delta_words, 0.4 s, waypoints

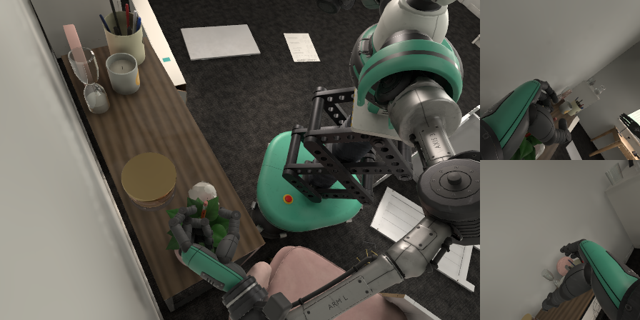R 44 411 863, -48 19 -86, -88 -4 48, 96, tips 15 -12 123, 21 106 124, 4 106 125, -13 107 122, -28 104 102. L 32 494 181, 1 9 100, 100 -1 -1, 21, tips 17 -22 106, 17 -71 108, 6 -43 74, -10 -40 66, -21 -39 59. Camera 1519, 15 86 48, 98 -17 0

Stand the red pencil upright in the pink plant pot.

R right 0 L right 24 up 29 near 44 tipaway 0 open 12t499509504i499491504m500500500r500500500l500500500
